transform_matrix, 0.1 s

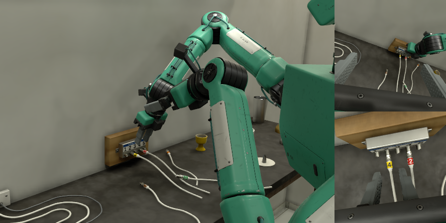R 538 -408 129, 28 -33 -90, -76 -65 0, 30. L 516 -9 379, 44 -81 -39, -76 -57 31, 110. Camera 660 935 605, -15 -95 -26, -99 14 4
right matrix: 0.584 -0.763 0.277 0.538 -0.689 -0.646 -0.327 -0.408 0.429 0.000 -0.903 0.129; gripper: 0.030
left matrix: 0.472 -0.763 0.442 0.516 -0.157 -0.566 -0.809 -0.009 0.867 0.313 -0.388 0.379; gripper: 0.110

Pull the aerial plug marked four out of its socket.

right matrix: 0.585 -0.762 0.278 0.543 -0.690 -0.648 -0.323 -0.414 0.426 -0.003 -0.905 0.110
left matrix: 0.471 -0.763 0.442 0.515 -0.157 -0.565 -0.810 -0.009 0.868 0.312 -0.386 0.379
